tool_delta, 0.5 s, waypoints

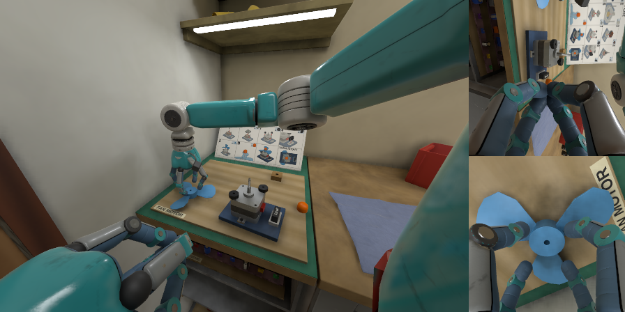R -139 284 409, 1 100 1, -98 0 19, 49, tips 0 -31 123, 32 0 123, 0 31 123, -32 0 123. L -65 154 107, 22 46 86, -54 -67 50, 3, tips 0 8 122, 7 0 122, 0 -8 123, -7 0 122. Base. Head -44 24. Camera 1232, 0 41 91, 100 0 0

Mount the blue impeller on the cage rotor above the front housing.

R500500513500500500501t500499500i500500500m500500500r500500500 L500500500500500500497t500498499i497500498m500504498r503500498 B500500500 E500500
